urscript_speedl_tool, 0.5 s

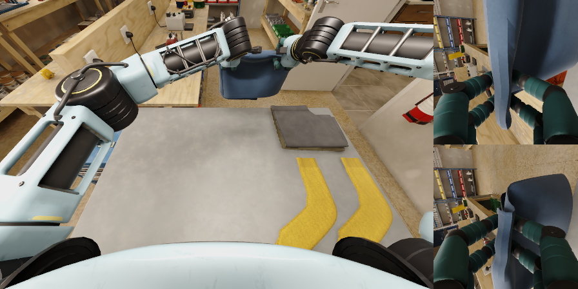R 238 254 573, -1 53 85, -1 85 -53, 1, tips 18 -10 129, 19 7 129, -19 5 129, -19 -13 129. L 43 255 573, 1 53 85, 1 85 -53, 4, tips 19 9 128, 19 -11 129, -19 -11 131, -19 7 129. Base. Head 0 55. Camera 662, 0 82 57, 100 0 0

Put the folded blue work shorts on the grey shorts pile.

speedl(in_tool([0.003, 0.000, 0.001, 0.00, 0.00, 0.00]), a=5) # right
rq_move(254) # right
set_thumb([0.000, 0.000, 0.000]) # right
set_index([0.000, 0.000, 0.000]) # right
set_middle([0.000, 0.000, 0.000]) # right
set_ring([0.000, 0.000, 0.000]) # right
speedl(in_tool([0.004, 0.000, 0.001, 0.00, 0.00, -0.01]), a=5) # left
rq_move(255) # left
set_thumb([0.000, 0.000, 0.000]) # left
set_index([0.000, 0.000, 0.000]) # left
set_middle([0.000, 0.000, 0.000]) # left
set_ring([0.000, 0.000, 0.000]) # left
set_base([0.012, -0.185, 0.000])
set_head([0.00, 0.00])
